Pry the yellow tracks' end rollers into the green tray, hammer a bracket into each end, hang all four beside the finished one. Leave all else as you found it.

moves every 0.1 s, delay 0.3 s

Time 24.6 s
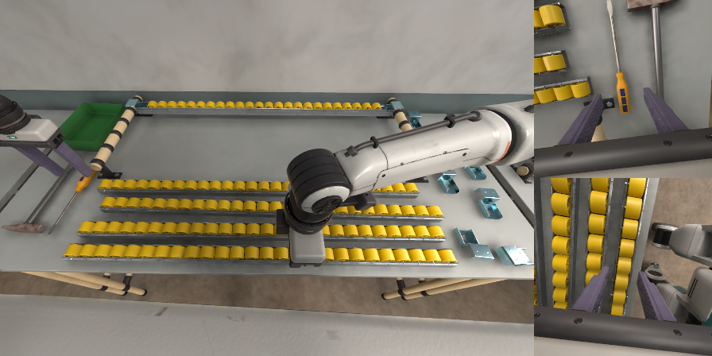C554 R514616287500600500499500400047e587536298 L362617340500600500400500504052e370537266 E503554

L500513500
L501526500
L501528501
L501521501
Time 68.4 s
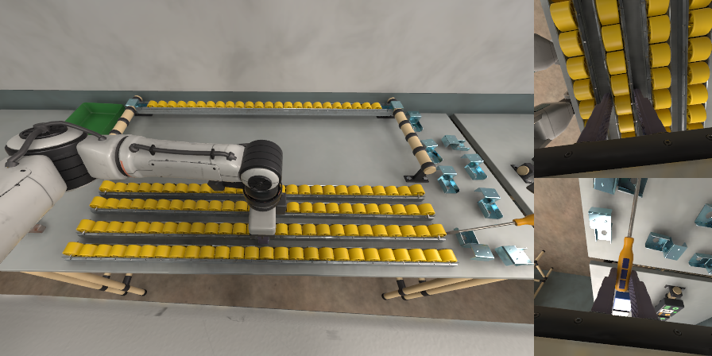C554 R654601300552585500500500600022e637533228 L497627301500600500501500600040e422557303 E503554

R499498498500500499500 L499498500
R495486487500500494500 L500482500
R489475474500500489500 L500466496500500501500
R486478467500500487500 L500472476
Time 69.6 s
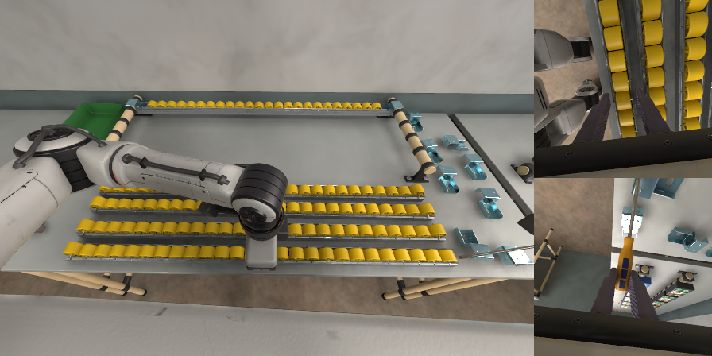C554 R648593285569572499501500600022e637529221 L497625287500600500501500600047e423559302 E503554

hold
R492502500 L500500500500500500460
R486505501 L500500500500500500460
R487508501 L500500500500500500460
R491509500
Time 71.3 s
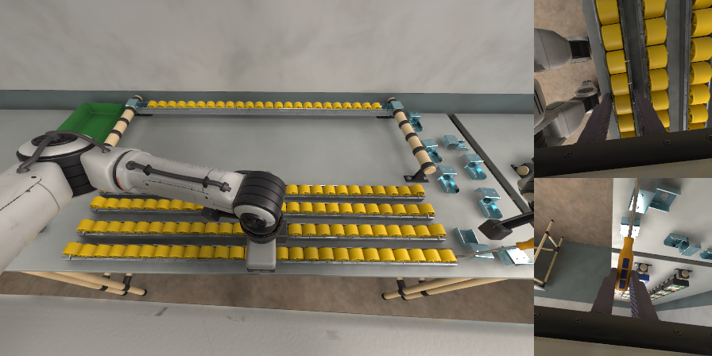C554 R639593285576564499501501600022e636535231 L497627287500600500501500600040e423560302 E503554

R504506501500499506500
R514507500500499509500
R523503500500500510500
R528499500501500508500
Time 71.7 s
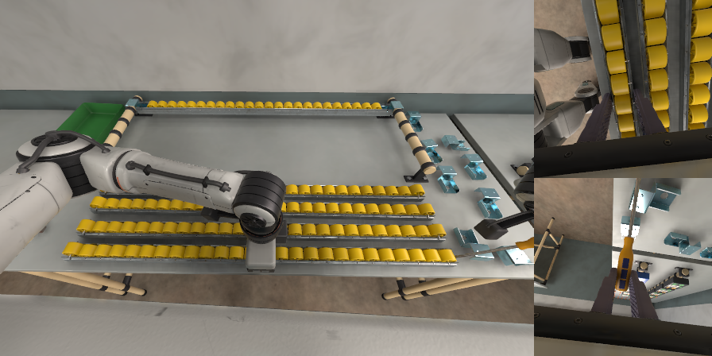C554 R639593285576565499501501600022e637534230 L497627287500600500501500600040e423560302 E503554

R519499500501500505500
hold
hold
hold
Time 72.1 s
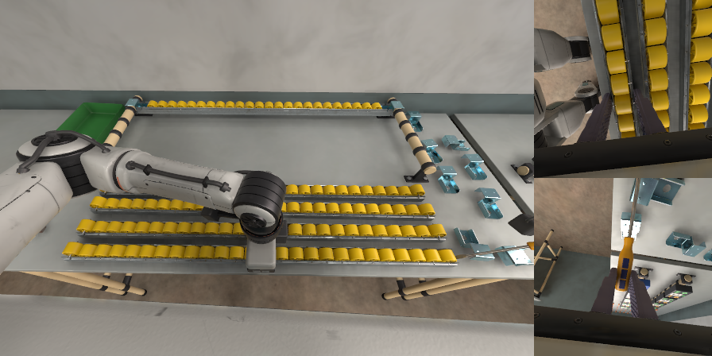C554 R649594285567574499501500600022e636528220 L497627287500600500501500600040e423560302 E503554

R498497500500500498500
R496495500500500497500
R497497500500500497500
R499499500
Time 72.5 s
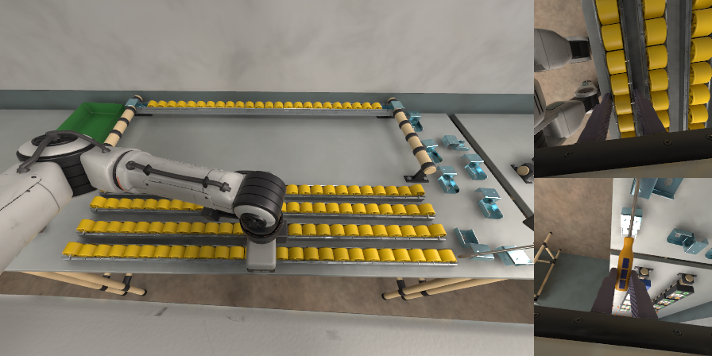C554 R649594285567574500501500600022e637529220 L497627287500600500501500600040e423560302 E503554

hold
hold
R491501500
R484504500
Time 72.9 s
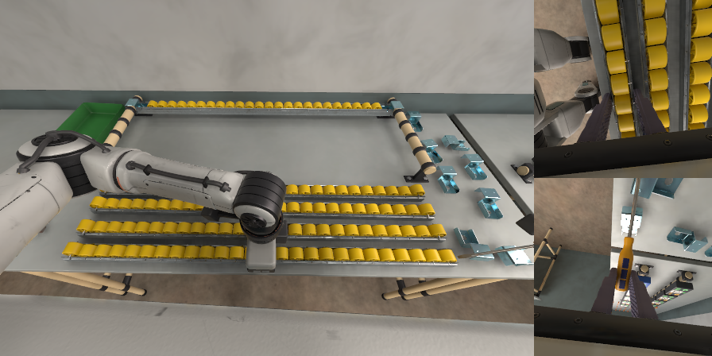C554 R648593285569572500500500600022e637529221 L497627287500600500501500600040e423560302 E503554

R486508499
R491511499
R493508500499500501500
R494502501
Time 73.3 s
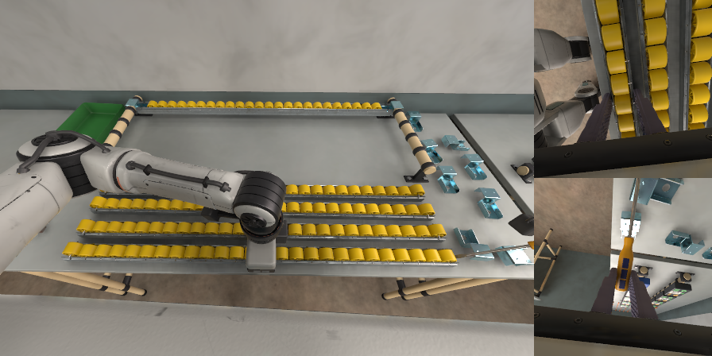C554 R644594285570572500500500600022e637531224 L497627287500600500501500600040e423560302 E503554

R493499501500499499500
R492498500500500498500
R491498500500500498500
R491498501500499498500
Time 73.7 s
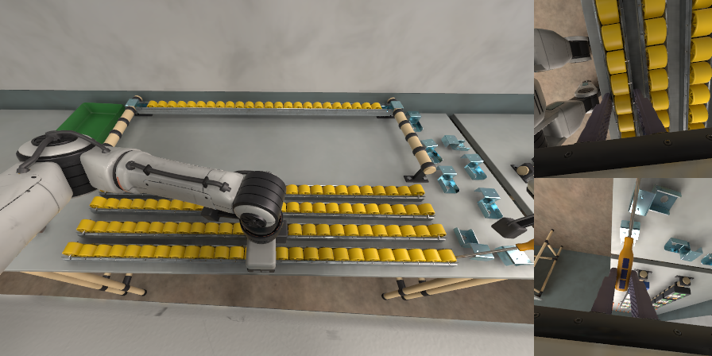C554 R642596285570571499500501600022e637532226 L497627287500600500501500600040e423560302 E503554

R495496500500500496500
R496496500500500496500
R496498500
R496500500
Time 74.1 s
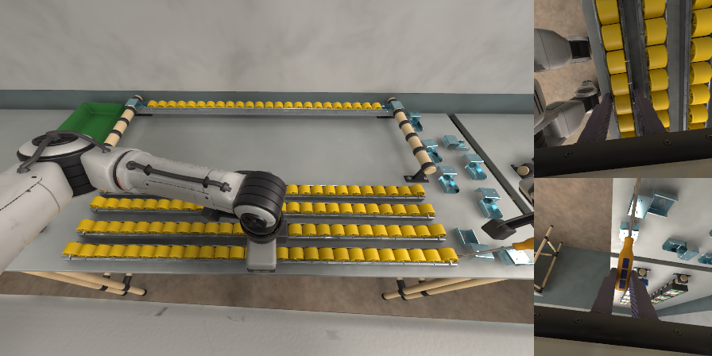C554 R639595285573568500500500600022e637534229 L497627287500600500501500600040e423560302 E503554

hold
R499502500
R508503500500500504500
R519504500500500507500
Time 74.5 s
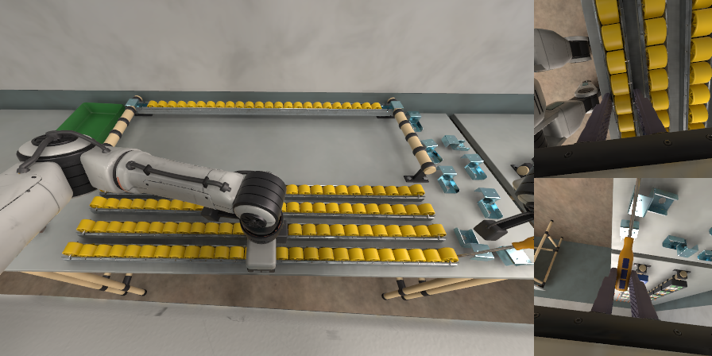C554 R637593285576565500500500600022e636536231 L497627287500600500501500600040e423560302 E503554

R527502500500500508500
R528500500500500508500
R518499500500500505500
hold
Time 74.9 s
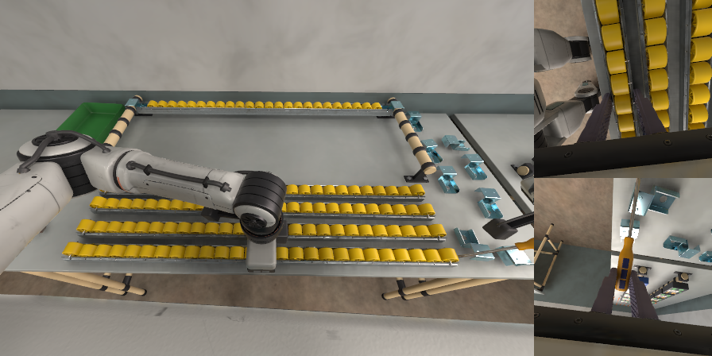C554 R643595285571570499500501600022e637531224 L497627287500600500501500600040e423560302 E503554

hold
R500499500
L500500500500500500510
L500500500500500500507
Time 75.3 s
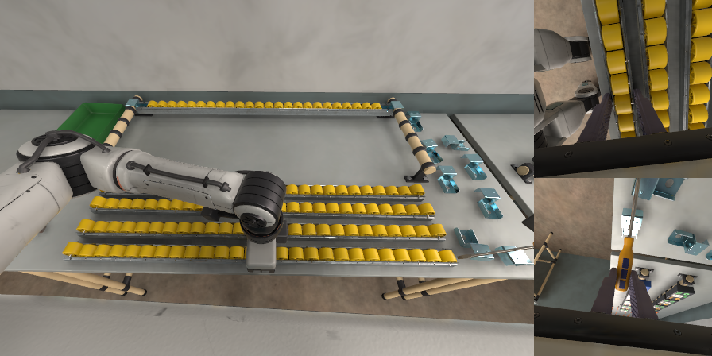C554 R649594285567575499500501600022e637528220 L497627287500600500501500600040e423560302 E503554

hold
hold
R498498500500500501500 L500497500
R490485502500498505500 L500482500
R479471505499497509500 L500466501500498498500
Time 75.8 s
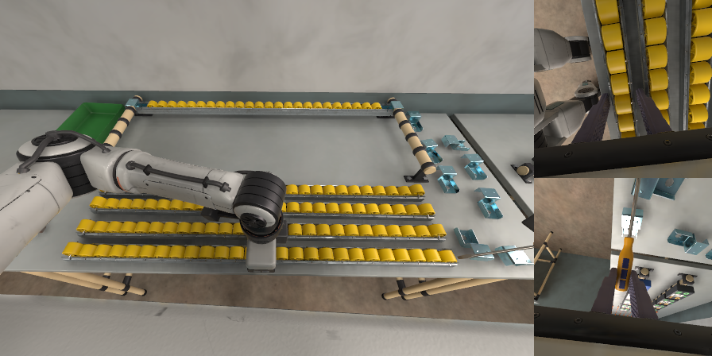C554 R649594285567574499500501600022e636528220 L497627287500600500501500600047e423560302 E503554

R465464507497496515500 L499466503499490493500
R454466510496495520500 L498475507497482488500
R447474512496493523500 L498480509496477485500
R442484513497492524500 L499481510495475484500
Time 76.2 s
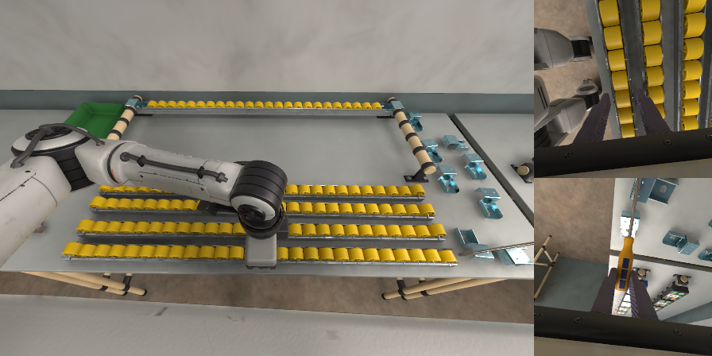C554 R642586287559581500497502600022e636528220 L497617287503600500498500600047e420555303 E503554

R438492513497492526500 L499481511493474483500
R435498514498491528500 L499481511491475483500
R434500515499491528500 L499481510490476483500
R434499514500491528500 L499480510489476483500
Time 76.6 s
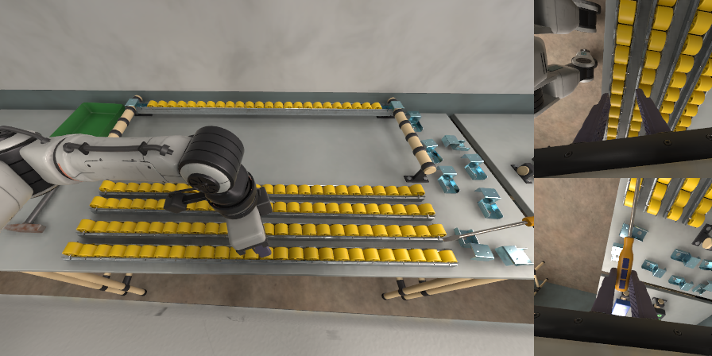C554 R619576292528596501485504599022e637531230 L496608291526597498465511593047e403557295 E503554

R434499514501491528500 L498480511487477483500
R434498515502491529500 L498480511486478483500
R435497515503491529500e499503509 L498480511484479483500
R435496515504492528500 L498479510483480483500
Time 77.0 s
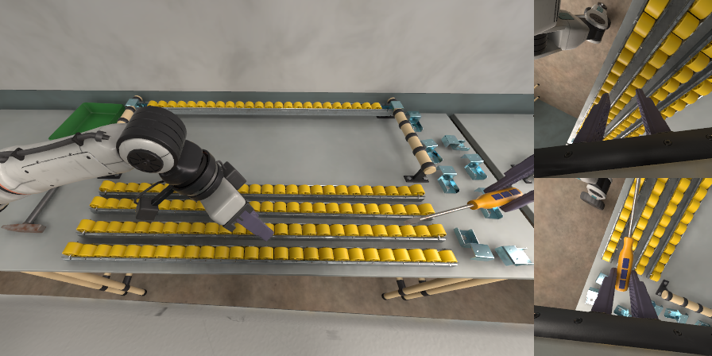C554 R591575297488599500471496596022e636533237 L496599296550587498440536571047e388558284 E503554

R436495515506493528500 L498479510482481483500
R436495514506493528500 L498478510481483483500
R436494514507493529500 L498478511479484483500
R437494515507494529500 L497478511478485483500
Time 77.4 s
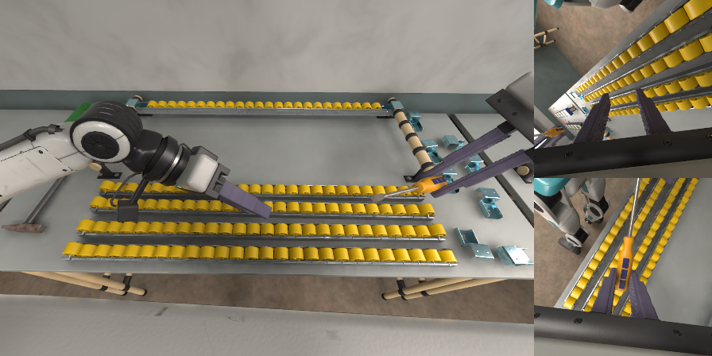C554 R563574304449586500464478591022e635536242 L495590300571570498436566538047e378558272 E503554

R438493515508495528500 L496478510477487483500
R439493515508496528500 L496478510477488483500e493499486
R439493515509497528500 L496478510476490483500
R440493515509498528500 L496477511475492483500
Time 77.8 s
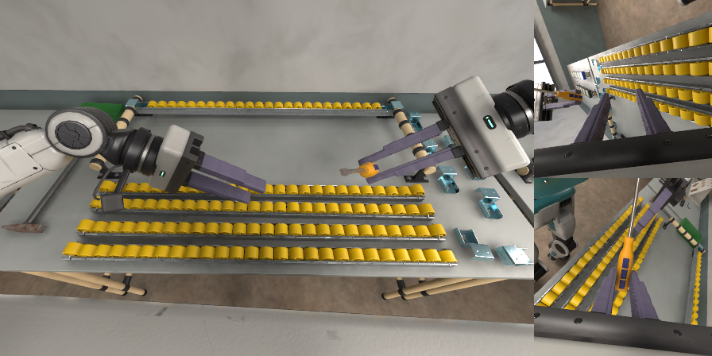C554 R535571309418557500469455584022e632545249 L493581305587549498451587499047e373558263 E503554

R441492514509499528500 L496477511475493483500
R445493513509500526500e462552518 L496477510474494483500
R466497508505500516500 L495477510474496483500
R488500503 L497478509476498484500e510524495
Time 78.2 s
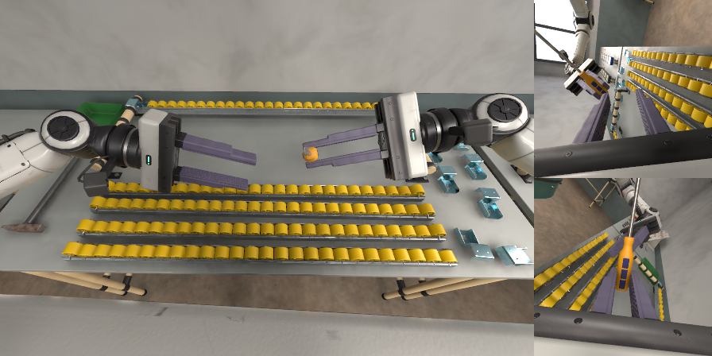C554 R509567315402519500487435575022e621564259 L491571310597525497476589460047e372559259 E503554

R499501501 L512486505485499490500e516528501
R500501500500501500500 L527495501
R500501500 L530499500
R500501500500500500500 L524499499500500500500
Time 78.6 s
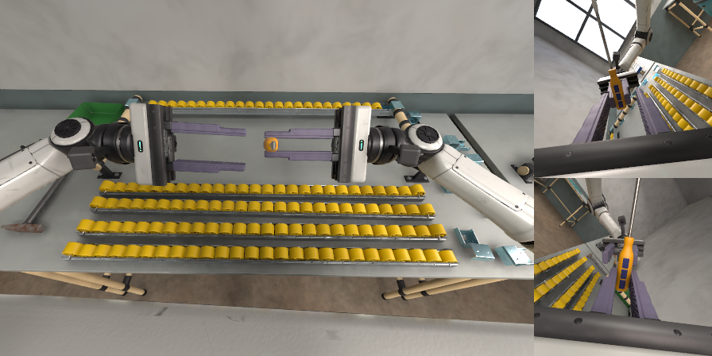C554 R498565318400500501500429571022e614572261 L490562314600501498498571430047e376568258 E503554

L513500499
hold
L500500500
hold
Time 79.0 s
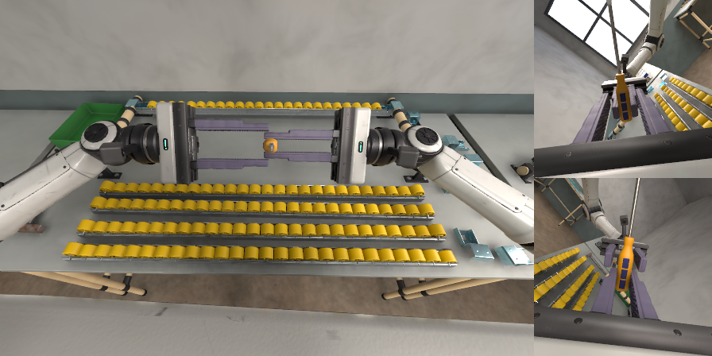C554 R498566318400500501501429571022e614573261 L502561314600499498499570428047e381572263 E503554

L500500500500500500460
L500500500500500500460
L500500500500500500460
L500500500500500500460
L500500500500500500478
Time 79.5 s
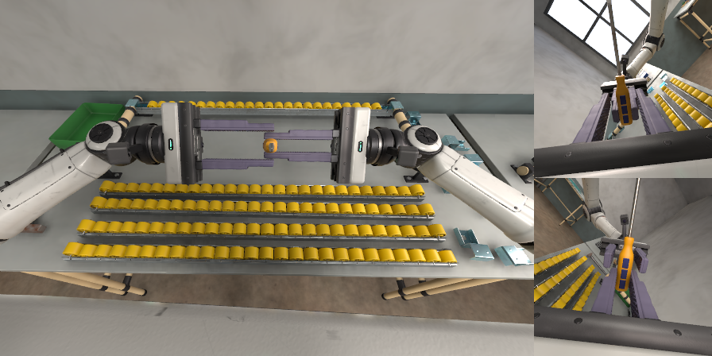C554 R497566318400500501501429571022e614573261 L502561314600499498499570428047e381572263 E503554

hold
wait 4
B504500501
B516500503
B532500506
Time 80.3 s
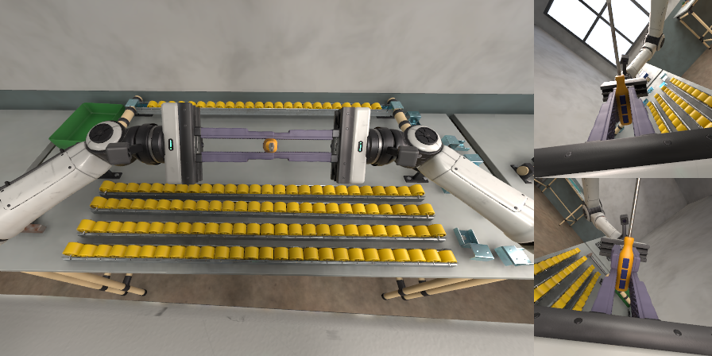C554 R498566318400500501501429571022e614573261 L502561314600499498499570428022e381572263 E503554

B546500508
B552501509
B549501509
B540500508
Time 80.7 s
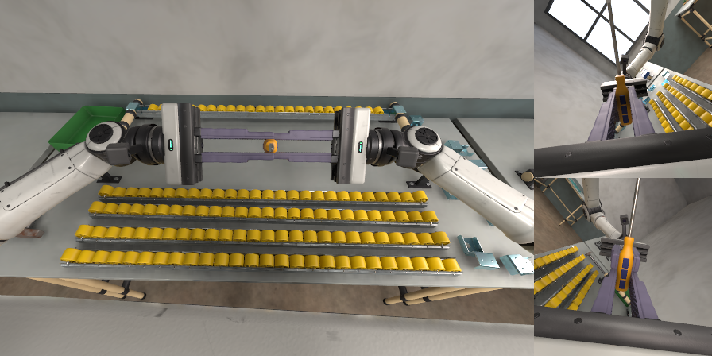C554 R498566318400500501501429571022e614573265 L502561314600499498499570429022e381572266 E503554

B525500505
hold
hold
hold
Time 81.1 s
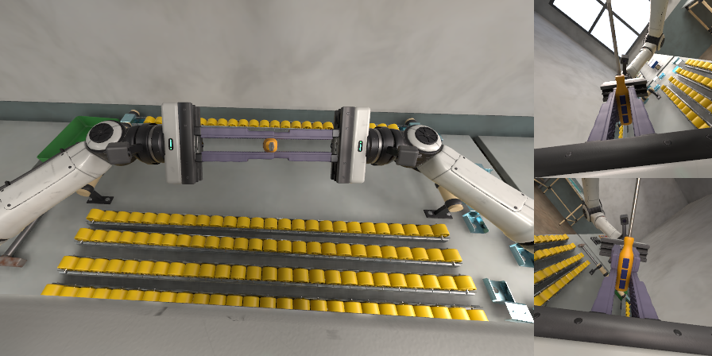C554 R498566318400500501501429571022e614573262 L502561314600499498499570428022e381572264 E503554

hold
hold
hold
hold
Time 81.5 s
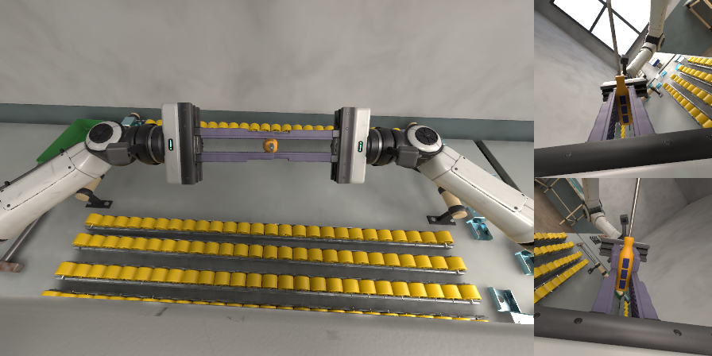C554 R497566318400500501501429571022e614573261 L502561314600499498499570429022e381572263 E503554

hold
R500500500500500500525
hold
hold
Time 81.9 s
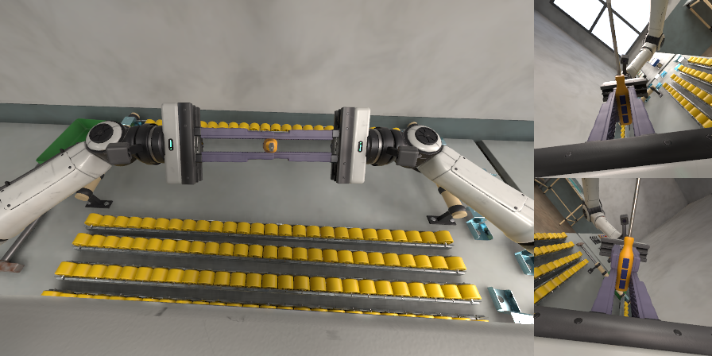C554 R497566318400500501501429571022e614573261 L502561314600499498499570428022e381572263 E503554

hold
hold
R505500488 L500500493
R512500472500501500500 L499500483500501500500
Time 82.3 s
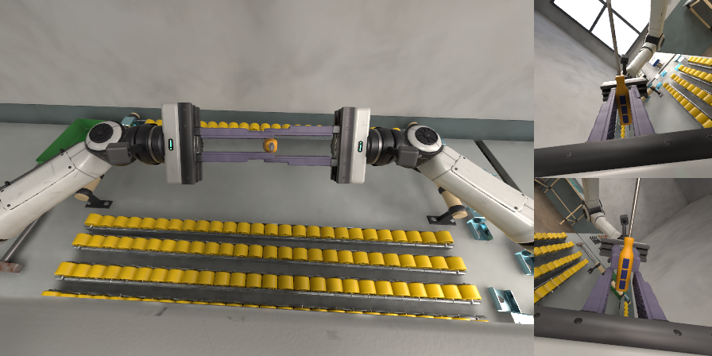C554 R497566318400500501501429571047e614573261 L502561314600499498499570428022e381572263 E503554

R515500461500502500500 L498499477
R516499458 L497500478500500500500
R517498457501500501500 L496502482
R519498456501500501500e518488455 L493502487500497501500
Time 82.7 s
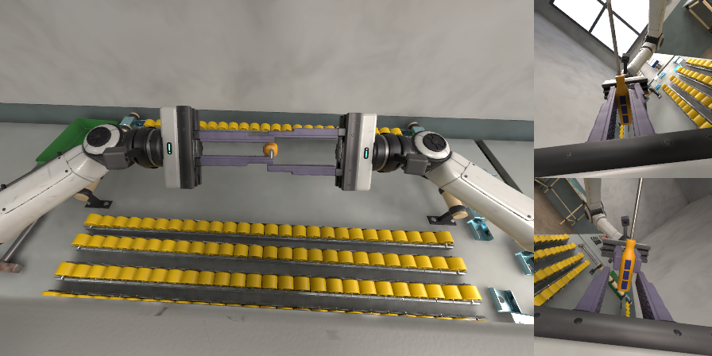C554 R501566311400500503502430571047e620571252 L502561308600499497498570429022e379571260 E503554

R527504463498500497500e519480455 L491502487500497501500
R532513476494500490500e520463468 L497500477
R542521490490500483500 L499500477
R550528500487502477500 L498500477499502500500
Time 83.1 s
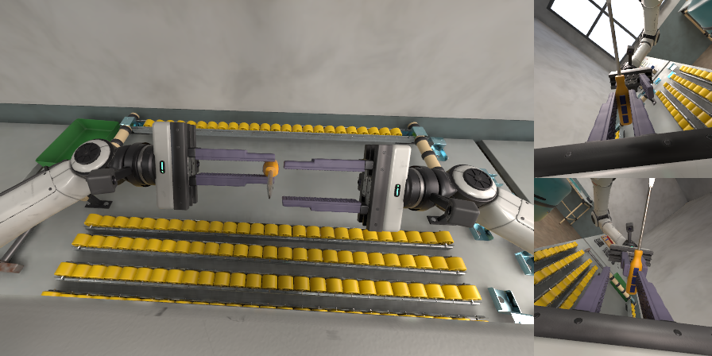C554 R508566294400502506503430571047e629563234 L501561299600500496498570429022e375569254 E503554

R555531504486503474500 L497500480500502501500
R557531505486504474500 L494502484502502502500
R558531505486506473500 L483506501506502509500
R559531505487508473500 L469511522511502518500
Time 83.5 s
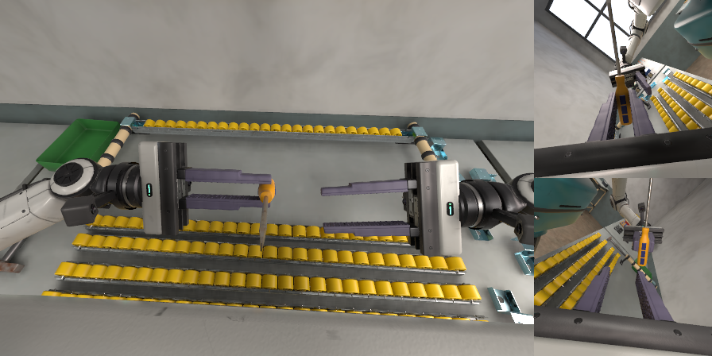C554 R527576290405530506487444582047e636538228 L500561289600500495496570428022e371565249 E503554

R560531505488509473500 L458514535513502522500
R560530505488509473500 L452514537512503522500
R560529505490511472500e500499499 L448513534512504521500
R561529504491512472500e500505502 L445512531511504520500
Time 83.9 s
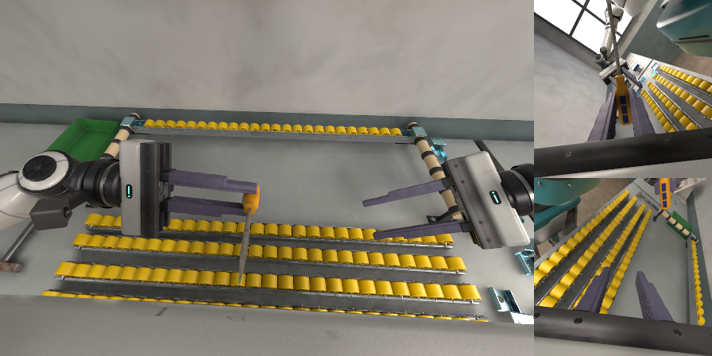C554 R552589292424565505478469592047e636524225 L490565293598519493481576437022e367554249 E503554

R562528504492512472500 L442511527510505519500
R562527504493513472500 L440511523510505519500
R562527505495513472500 L439512520509506519500
R561526504496513472500 L438511516508506518500
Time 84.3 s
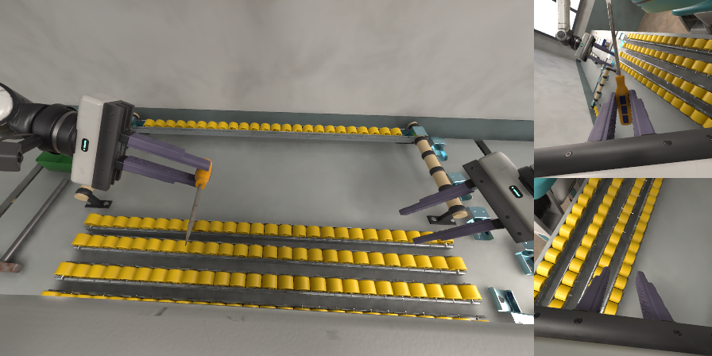C554 R578602294457590502486491599047e637526225 L467570307587549494454575452022e365547251 E503554

R543518503498510480500 L437510513508507518500
R518507502500505490500 L435510510507507518500
R503501500500501497500 L434510507507508518500
L435510505506508518500
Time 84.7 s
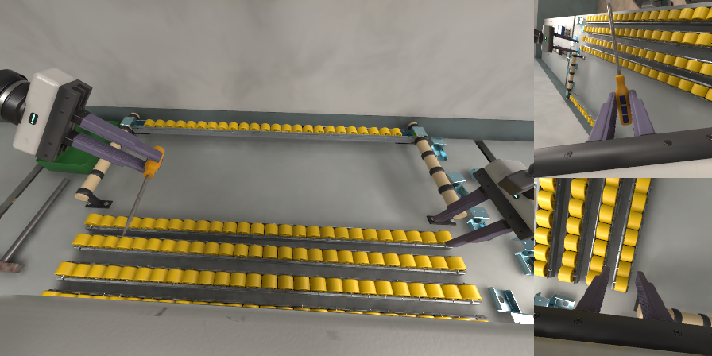C554 R604613296495600500503500600047e636537227 L440574315570571495432565466022e364543251 E503554

L435509502505508518500
L434509500505509518500
L434510499505509518500
R500500500 L436512498504509517500
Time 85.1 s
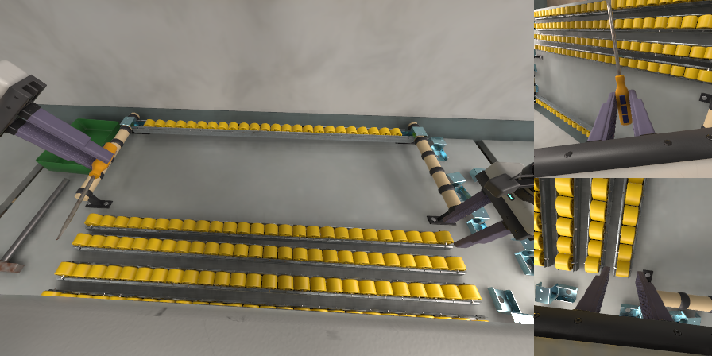C554 R606613296500600500506500600047e636539228 L412578318549587496414547481022e364540249 E503554

L443521498503508515500
L452533499502507514500
L460545500502506512500
L466552500502505510500
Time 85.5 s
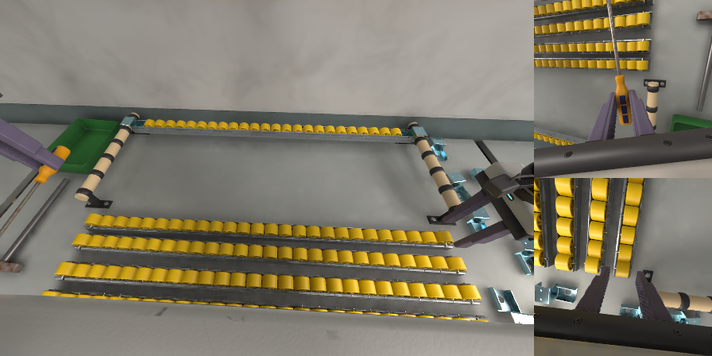C554 R606613296500600500506500600047e636539228 L384582317526597497403526495022e363536246 E503554

L469555500501505509500
L470555500501504508500
L476551500501503507500
L483543500501503505500
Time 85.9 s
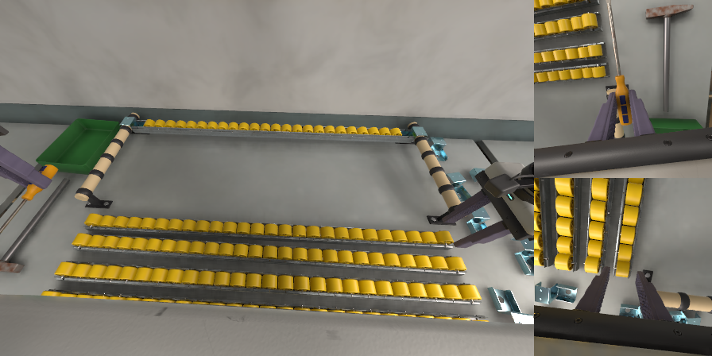C554 R606613296500600500506500600047e636539228 L368602317509600498401509503022e362536243 E503554

L492533501501502503500
L497523500
L500513500
hold
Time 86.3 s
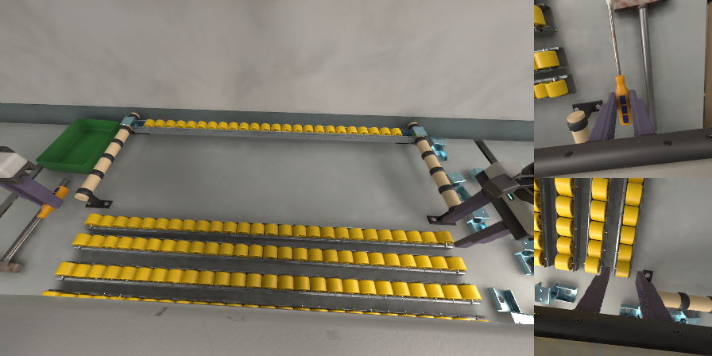C554 R606613296500600500506500600047e636539228 L358623317501600499400501508022e363541244 E503554

hold
L500500500500500500500
hold
hold
